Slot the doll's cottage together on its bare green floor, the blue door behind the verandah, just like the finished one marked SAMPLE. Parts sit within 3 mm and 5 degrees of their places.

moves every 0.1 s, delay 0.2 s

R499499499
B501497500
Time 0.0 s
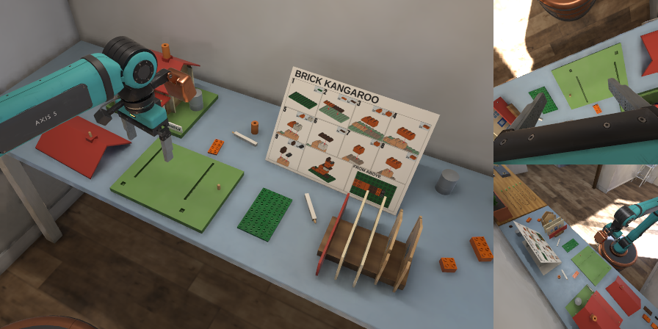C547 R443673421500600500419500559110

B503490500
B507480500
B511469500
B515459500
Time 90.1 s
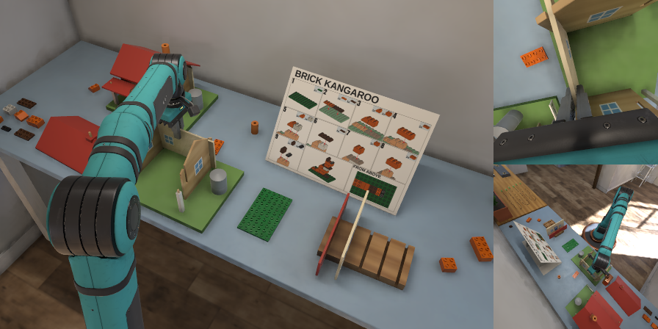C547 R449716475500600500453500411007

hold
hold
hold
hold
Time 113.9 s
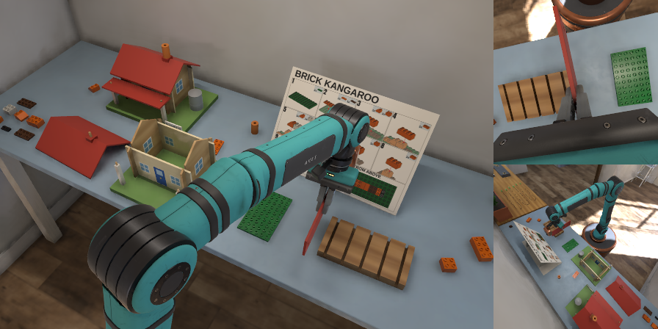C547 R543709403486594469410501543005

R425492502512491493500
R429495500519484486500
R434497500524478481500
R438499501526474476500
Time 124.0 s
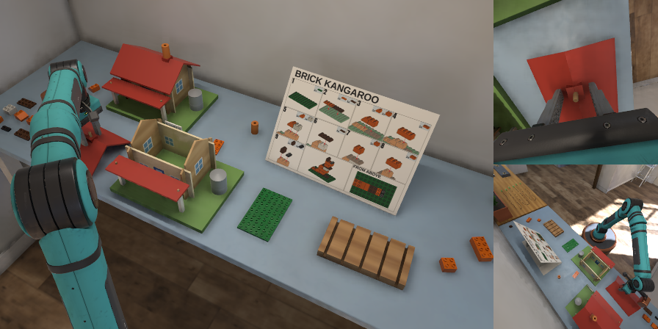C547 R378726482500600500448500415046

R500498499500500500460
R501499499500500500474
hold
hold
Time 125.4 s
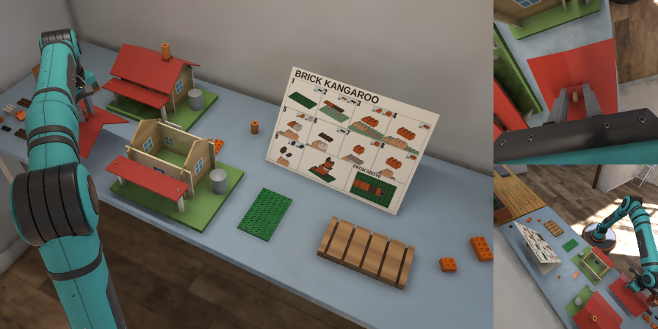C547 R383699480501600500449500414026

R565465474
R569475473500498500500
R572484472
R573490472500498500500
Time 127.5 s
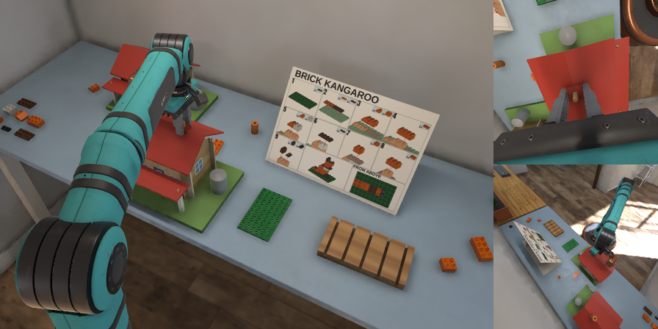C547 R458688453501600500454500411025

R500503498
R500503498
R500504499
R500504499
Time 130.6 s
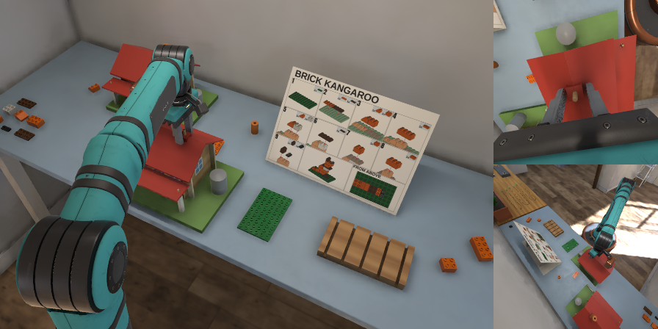C547 R457695453500600500454500411042

R504467503
R510475509500501500504
R520489521500504500500
R531502532500508500500
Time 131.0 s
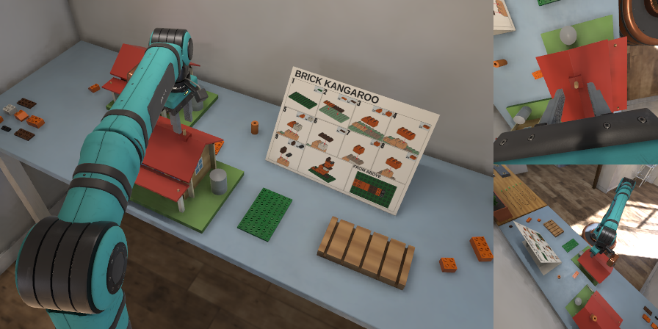C547 R458684454500600500454500411046

R541514543500513500500
R546523548500518500500
R548528551501521500500
R548531551501522500500
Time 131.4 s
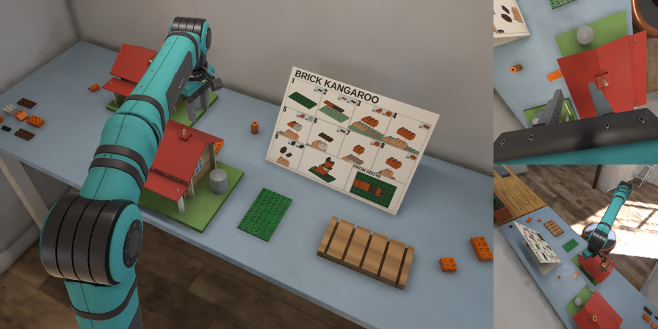C547 R469686467500600499444499417046

R549533551501523499500
R548535550501523499500
R546537549501522499500
R543537546501520500500
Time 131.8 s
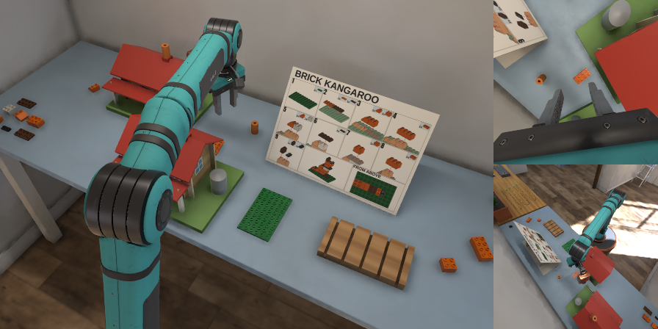C547 R486698486500600499423499436046

R538537540501516500500
R531536532501512500500
R521533521501507499500
R512529512
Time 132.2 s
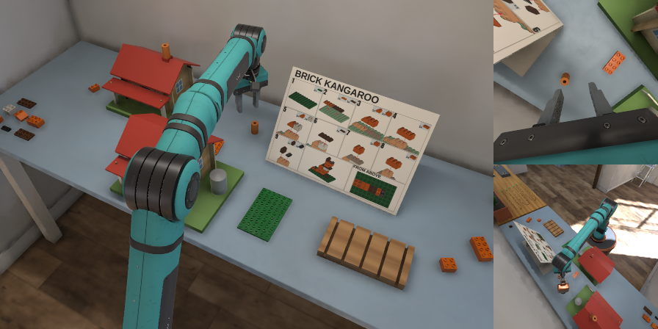C547 R501712502499600500410499456046

R505521505
R502514501
R500506499500500500500
hold
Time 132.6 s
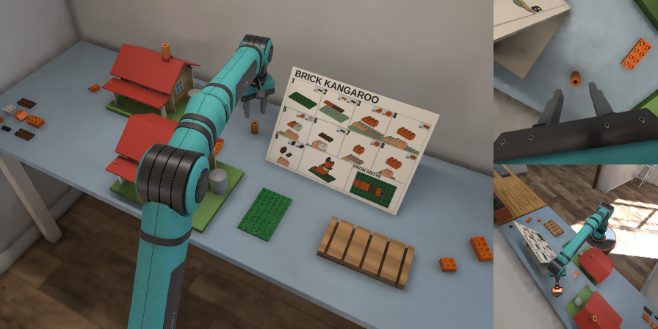C547 R506722507500600500409500460046

hold
hold
R500503499
R500509499
R500518499
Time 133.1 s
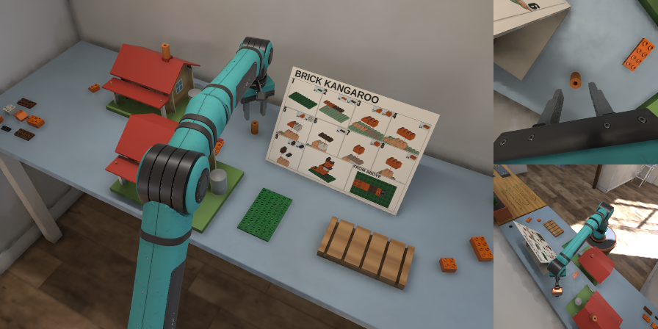C547 R505723507500600500408500460046

R500524499
R500526499
R500524499
R501516499
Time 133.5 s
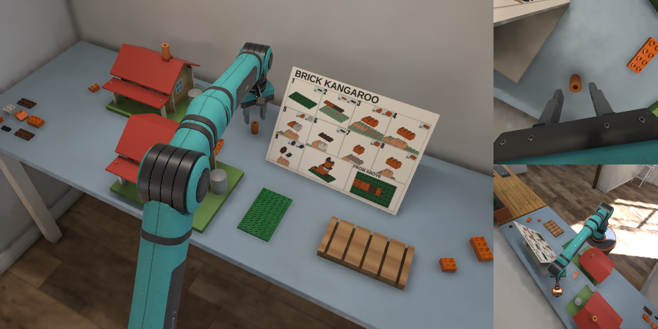C547 R505729507500600500409500460046

R500510499
R500504499
hold
hold
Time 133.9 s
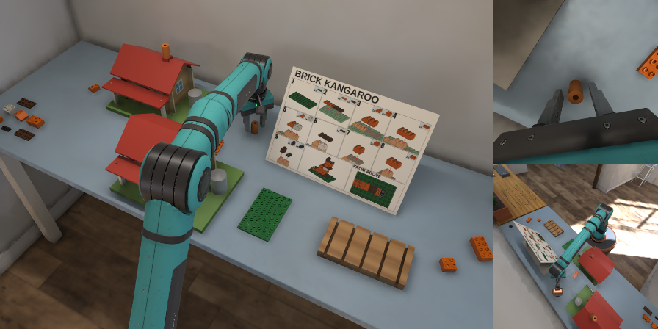C547 R506736507500600500409500460046

R501498499500500500460
R501498499500500500460
R500498499500500500465
hold
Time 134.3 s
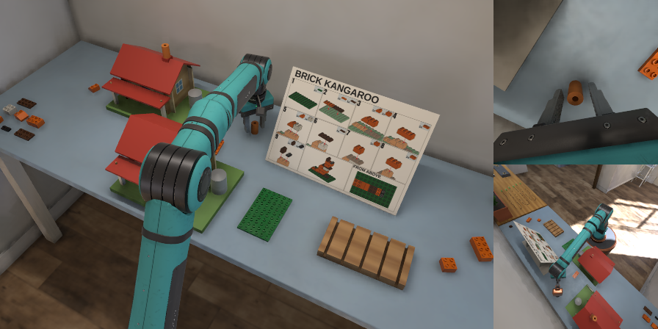C547 R505737507500600500409500460035

hold
hold
R500493499
R500485498
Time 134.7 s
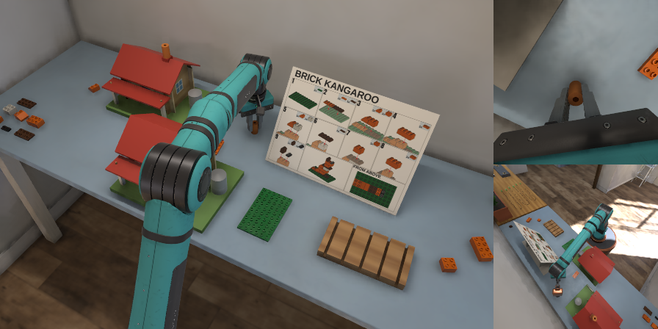C547 R505737507500600500409500460022

R497472495
R493461490500499500500
R483452480500497500500
R474446470500495500500
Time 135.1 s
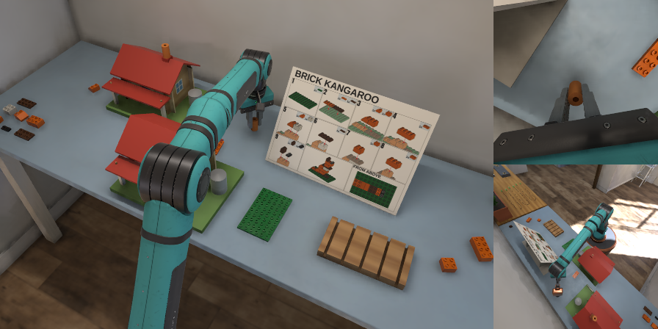C547 R505731507500600500409500460022

R465445461500493501500
R462445456501492501500
R460448454500491501500
R458449453500490501500
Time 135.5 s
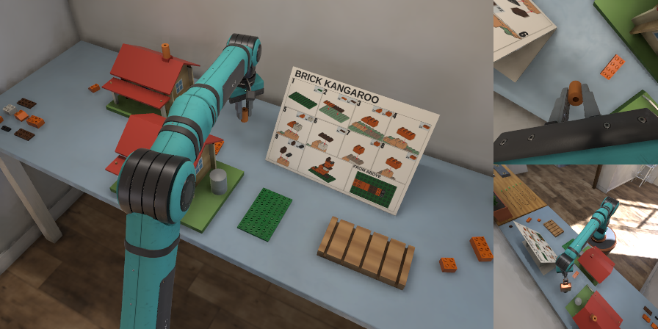C547 R495713496500600500411500454022

R457451452500490501500
R457452451500490501500
R457453451500490500500
R459456452500491500500
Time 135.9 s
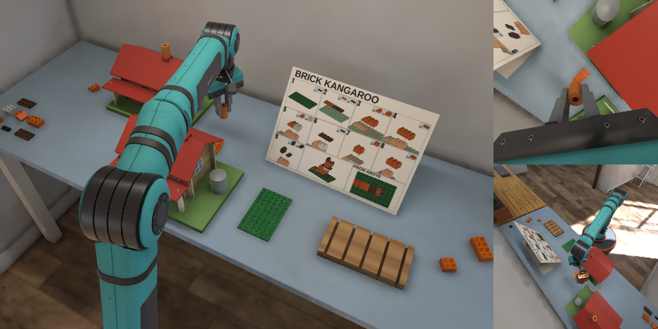C547 R480695479499600501418500443022

R461462456500492501500
R466469460500494501500
R471480467
R477489473
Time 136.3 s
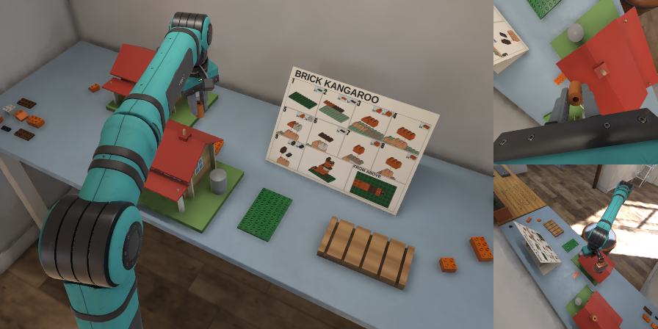C547 R466680463499600501425500434022

R484503482500499501500
R491513489
R497517495
R499513497
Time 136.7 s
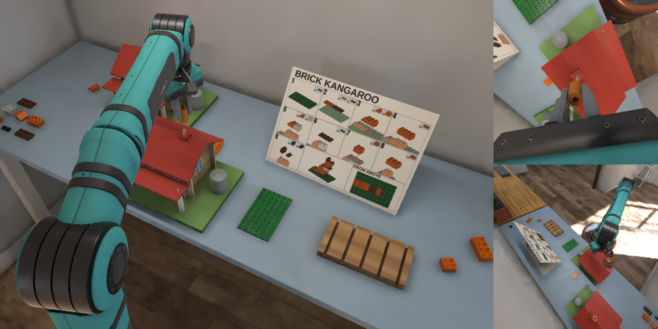C547 R458678454499600501426500432022

R500506498
hold
hold
hold
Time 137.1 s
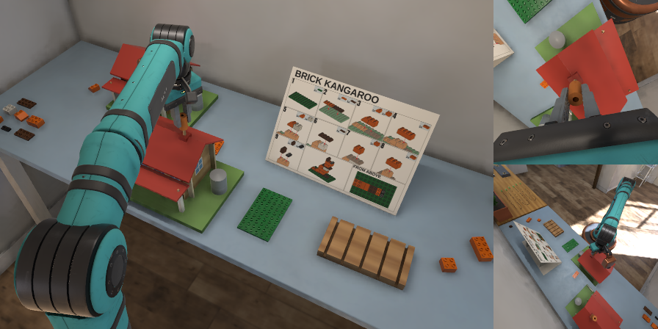C547 R457683453498600501427499432022

R500499499
R500501499
R500502499
R501503499
R501503498
R500504498
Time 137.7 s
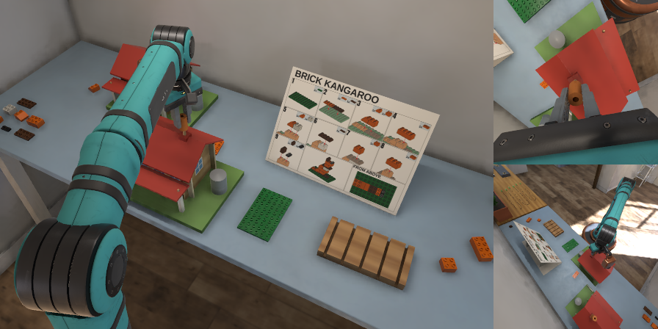C547 R457683453498600501427499432022

R500505498
R500505499
R500506499
R500506499
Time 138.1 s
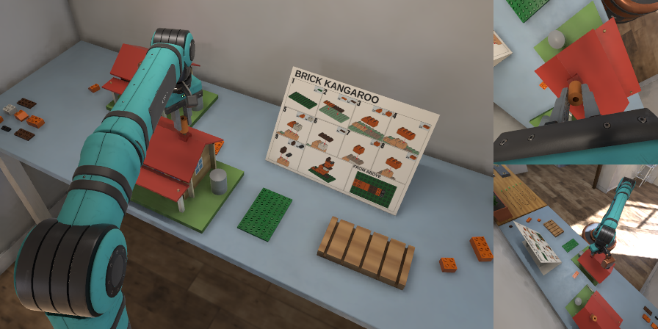C547 R457685453498600501427499432022

R500506499
R500505499
R500505498
R500503498
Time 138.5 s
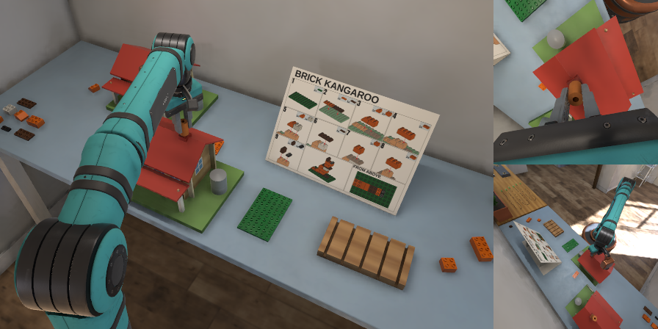C547 R457688453498600501427499432022

hold
R500499499
hold
hold
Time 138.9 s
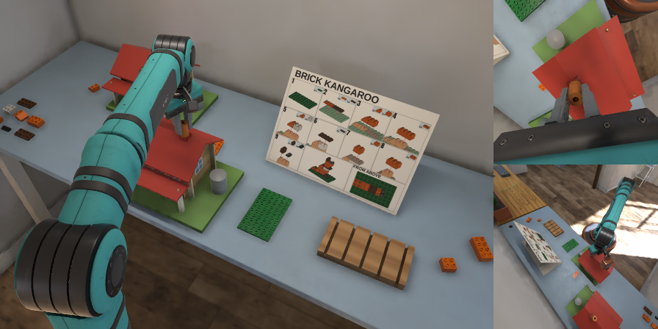C547 R457689453498600501427500432022

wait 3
R501499499500500500509
R500499499500500500510
R500499499500500500507
hold
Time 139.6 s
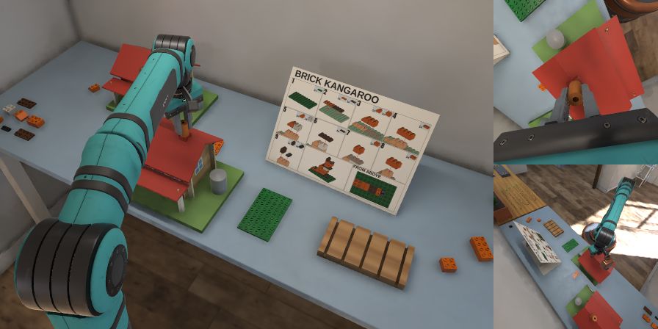C547 R457689453498600501427499432022

hold
hold
hold
R501492498500500500511
R501485498
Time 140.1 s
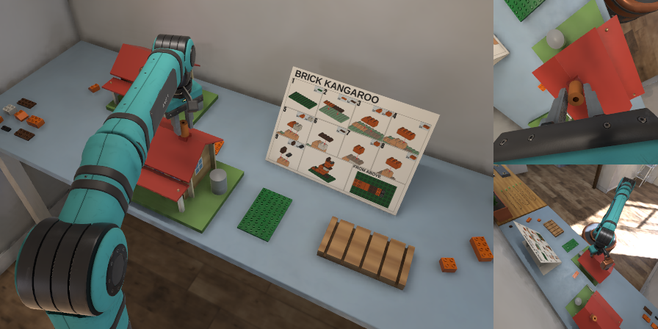C547 R457689454498600501427499432029

R501473498
R500465496500500500520
R499459487
R498457475
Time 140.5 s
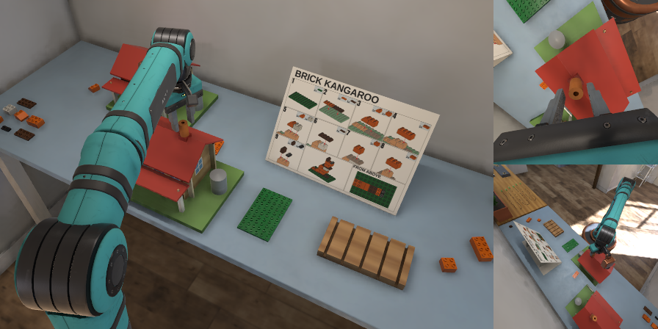C547 R457683453498600501427499432050

R496458465
R496461460
R496468463
R497475469
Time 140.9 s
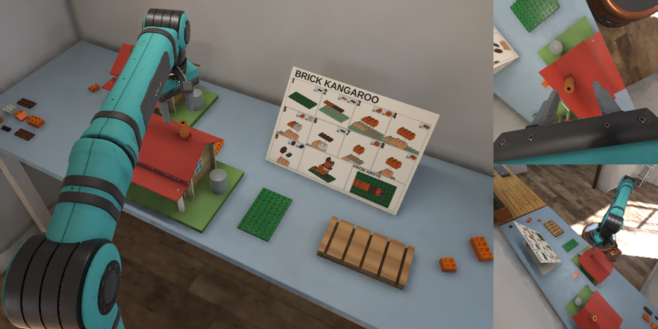C547 R457668445498600501427499432060

R497484478
R498489485
hold
R500497496
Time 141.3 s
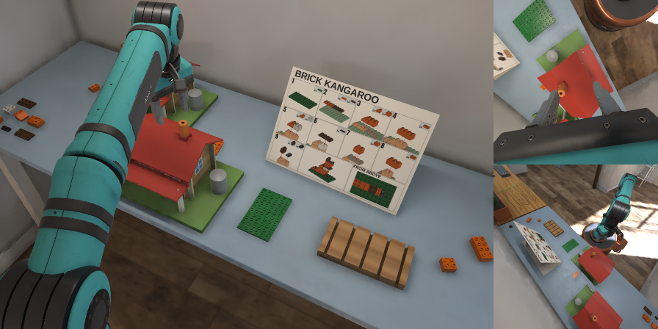C547 R455660435498600501427500432060

hold
hold
hold
hold
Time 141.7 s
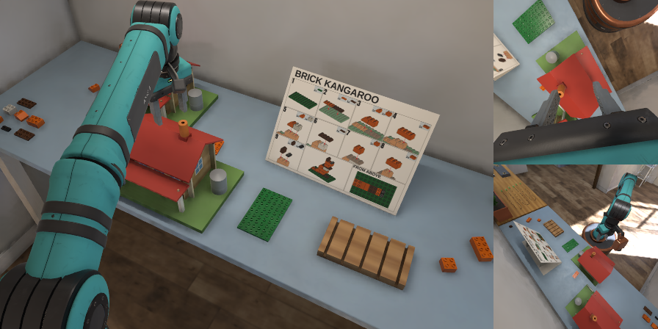C547 R455660433498600501427499432060

hold
hold
hold
hold
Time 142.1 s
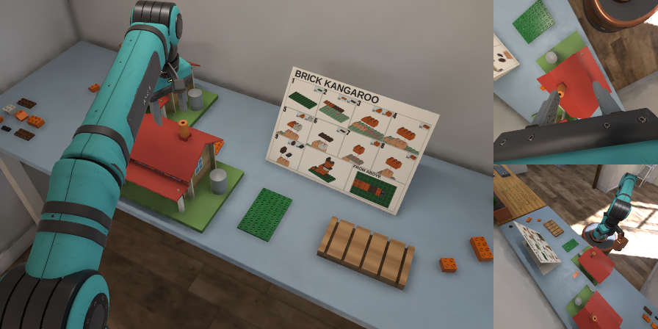C547 R455660433498600501427499432060

done
